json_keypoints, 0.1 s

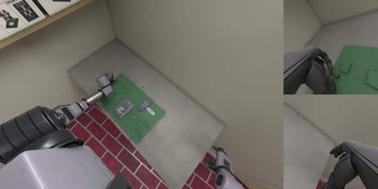R 428 -319 131, 0 0 -100, 100 0 0, 96, tips 15 -12 123, 26 105 124, 5 106 125, -16 106 122, -40 102 103. L 360 555 36, 4 -3 -100, -58 -81 0, 4, tips 15 -33 109, 22 -60 109, 5 -44 74, -11 -40 66, -27 -38 59. Base. Head 45 68. Camera 201 40 889, 27 27 -92, 70 -71 0
{"right": {"points": [428.4, -318.7, 250.8, 370.1, -318.8, 130.9, 486.1, -318.9, 130.6], "thumb": [15.0, -12.0, 123.1], "index": [25.9, 105.5, 124.4], "middle": [5.0, 106.2, 125.3], "ring": [-16.1, 106.2, 121.7], "little": [-39.7, 102.0, 103.2]}, "left": {"points": [354.4, 558.5, 156.2, 352.8, 544.9, 36.3, 366.6, 564.3, 36.3], "thumb": [15.1, -32.9, 108.6], "index": [22.0, -59.9, 109.3], "middle": [5.0, -43.6, 73.9], "ring": [-11.3, -39.9, 66.0], "little": [-27.0, -37.6, 59.4]}, "base": [0.0, 0.0, 0.000], "head": [0.777, 1.181]}

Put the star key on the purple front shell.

{"right": {"points": [428.7, -318.8, 250.8, 370.3, -318.9, 131.0, 486.3, -319.0, 130.6], "thumb": [15.0, -11.9, 123.1], "index": [25.9, 105.4, 124.4], "ring": [-16.1, 106.2, 121.8]}, "left": {"points": [354.7, 557.4, 155.4, 353.1, 544.1, 35.6, 367.0, 563.5, 35.6], "thumb": [15.1, -32.8, 108.5], "index": [22.0, -59.9, 109.2], "middle": [5.0, -43.6, 73.8], "ring": [-11.3, -39.9, 66.1], "little": [-27.1, -37.7, 59.5]}, "base": [0.0, 0.2, 0.000]}
